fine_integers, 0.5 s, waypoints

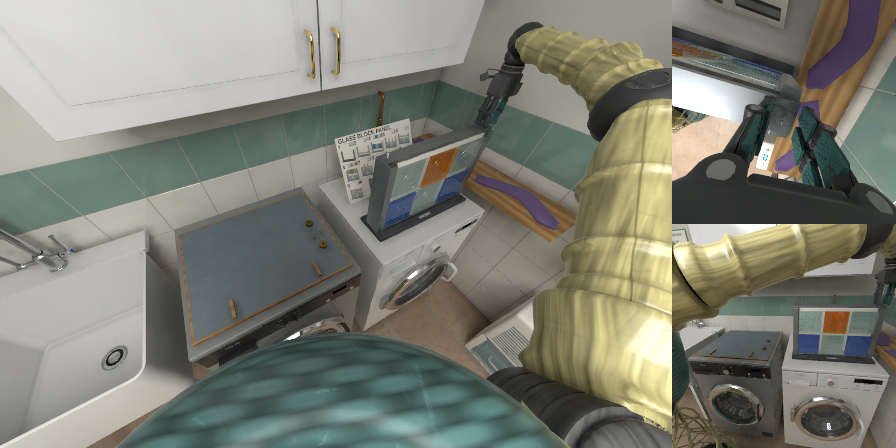R 899 -698 1222, 0 0 -100, 37 -93 0, 35. Base. Head -8 48. Camera 129 -13 1589, 66 -9 -75, -14 -99 0
89922,-69768,122185,-30838,-5874,25,3457,0,0,0,-1409,8413

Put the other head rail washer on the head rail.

89439,-65679,125658,-30830,-5926,-67,3455,-23,1,-6,-1410,8400
